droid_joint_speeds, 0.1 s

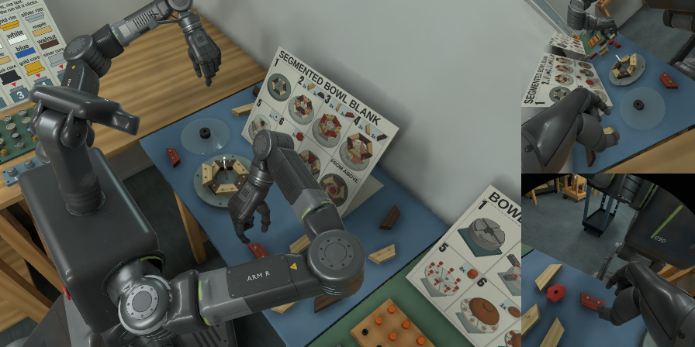R joints 109 30 -96 108 133 -107 -93, 322 -142 89, 2 -27 -96, -100 1 -3, 21, tips 15 21 124, 15 72 126, 6 43 74, -10 40 66, -22 39 60. L joints 105 61 -78 76 125 -97 -67, 486 344 164, 0 0 -100, 1 100 0, 22, tips 15 -21 124, 15 -72 125, 6 -44 74, -10 -40 66, -21 -39 60. Torso joints 207. Base. Camera 59 -531 931, 36 50 -79, 80 -59 -1

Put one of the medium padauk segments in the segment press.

[0.01, 0.09, -0.24, 0.05, -0.14, 0.15, -0.18, 0.78, 0.000, 0.000, 0.000, 0.000, 0.000, 0.000, 0.000, 0.000, 0.000, 0.000, 0.000, 0.000, 0.000, 0.000, 0.000, 0.03, 0.00, 0.01, 0.00, 0.00, -0.02, 0.01, 0.78, 0.000, 0.000, 0.000, 0.000, 0.000, 0.000, 0.000, 0.000, 0.000, 0.000, 0.000, 0.000, 0.000, 0.000, 0.000, -0.009, 0.000, 0.000, 0.00]
